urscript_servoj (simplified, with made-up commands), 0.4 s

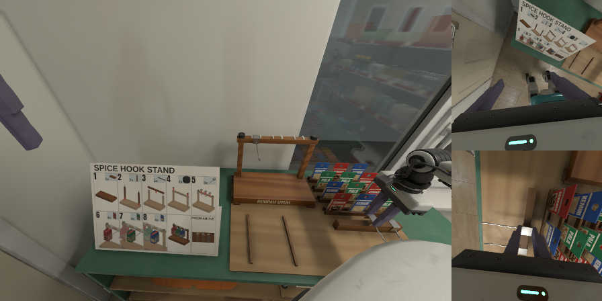R joints 102 124 -112 97 -98 79 -82, 160 -649 862, 0 0 -100, 84 -54 0, 28. L joints 149 25 -118 81 140 -101 47, 414 150 1279, 0 0 -100, 0 -100 0, 128. Torso joints 397. Base. Head -30 36. Camera 146 -44 1382, 70 -41 -59, -50 -87 0
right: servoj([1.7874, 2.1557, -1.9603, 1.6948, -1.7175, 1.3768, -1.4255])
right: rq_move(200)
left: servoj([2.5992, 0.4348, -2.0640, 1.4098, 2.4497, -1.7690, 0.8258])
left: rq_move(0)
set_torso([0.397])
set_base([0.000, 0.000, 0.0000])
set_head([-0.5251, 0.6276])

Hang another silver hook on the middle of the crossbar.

right: servoj([1.7610, 2.0935, -1.6990, 1.7505, -1.6580, 1.6270, -1.3384])
right: rq_move(220)
left: servoj([2.5975, 0.4364, -2.0651, 1.4130, 2.4482, -1.7658, 0.8264])
set_torso([0.398])
set_base([0.000, 0.000, 0.0005])
set_head([-0.5226, 0.6277])
